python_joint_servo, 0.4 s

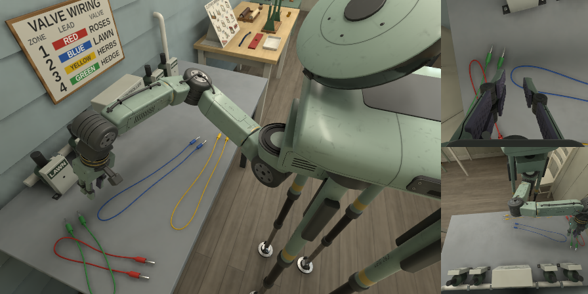R joints 29 107 -74 106 92 -90 92, 710 234 148, 35 10 -93, -18 -97 -17, 28. Torso joints 591. Base. Camera 257 482 726, 20 -66 -72, -95 -32 3
arm.servo_j([0.503, 1.874, -1.299, 1.853, 1.609, -1.577, 1.608])
arm.gripper.move(0.028)
torso.move(0.591)
base.move(0.000, 0.000, 0.000)

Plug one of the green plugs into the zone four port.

arm.servo_j([0.161, 1.884, -1.494, 1.337, 1.751, -1.721, 1.677])
